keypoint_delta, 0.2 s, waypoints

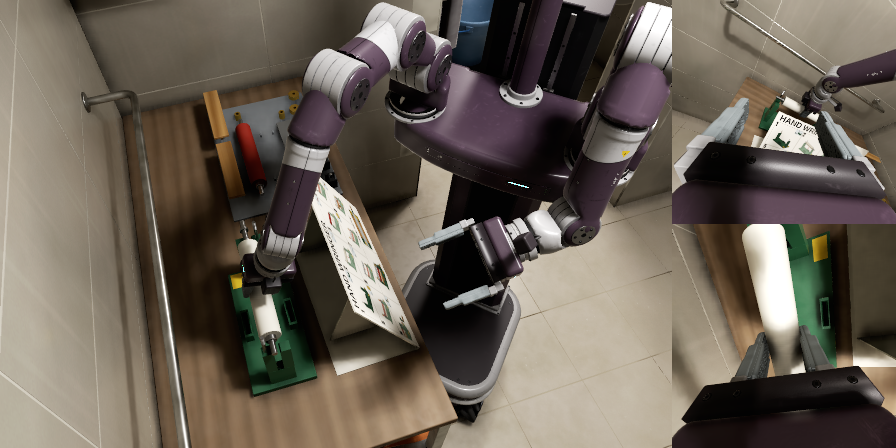R -187 989 587, -32 94 12, 92 28 27, 43. L 142 779 485, -92 32 -22, -32 -34 88, 94. Base. Camera 1170, -2 80 60, 100 3 0

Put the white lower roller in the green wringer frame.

R503500503510503504490497498 L501500501499500499499499499 B500500500
